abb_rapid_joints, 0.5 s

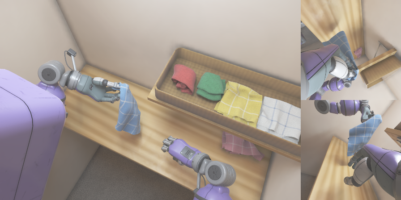R joints 22 27 -2 103 81 -80 -63, 406 -140 924, 10 36 -93, 25 89 37, 33, tips 15 23 124, 21 71 125, 4 71 125, -13 71 122. L joints 40 15 4 108 78 -96 135, 480 76 1129, 24 -95 20, -5 20 98, 0, tips 16 -40 125, 21 -51 126, 4 -48 125, -13 -47 122. Torso joints 505. Base. Camera 183 -213 1748, 42 26 -87, 44 -90 -5
T_ROB_R: MoveAbsJ [21.8,26.9,-2.0,103.2,81.0,-80.1,-62.6], vmax, fine, tool0;
T_ROB_R: g_MoveTo 33.3;
T_ROB_R: Set_thumb [14.7,22.8,124.4];
T_ROB_R: Set_index [21.4,70.8,125.3];
T_ROB_R: Set_middle [4.0,71.3,125.5];
T_ROB_R: Set_ring [-12.6,71.3,121.9];
T_ROB_L: MoveAbsJ [39.6,14.9,3.9,108.1,77.6,-96.3,134.7], vmax, fine, tool0;
T_ROB_L: g_MoveTo 0.0;
T_ROB_L: Set_thumb [16.2,-40.0,125.1];
T_ROB_L: Set_index [20.8,-50.6,125.7];
T_ROB_L: Set_middle [3.8,-47.8,124.7];
T_ROB_L: Set_ring [-12.8,-47.0,121.8];
Set_torso [505.4];
Set_base [0.0,0.0,0.0];

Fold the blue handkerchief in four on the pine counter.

T_ROB_R: g_MoveTo 33.0;
T_ROB_R: Set_thumb [15.0,23.4,124.4];
T_ROB_R: Set_index [21.3,70.9,125.3];
T_ROB_R: Set_middle [4.1,71.3,125.5];
T_ROB_R: Set_ring [-12.5,70.6,121.8];
T_ROB_L: Set_thumb [16.2,-52.2,121.1];
T_ROB_L: Set_index [20.0,-41.9,122.6];
T_ROB_L: Set_middle [4.1,-46.3,123.9];
T_ROB_L: Set_ring [-12.7,-47.4,121.7];
Set_base [-0.2,0.0,0.0];
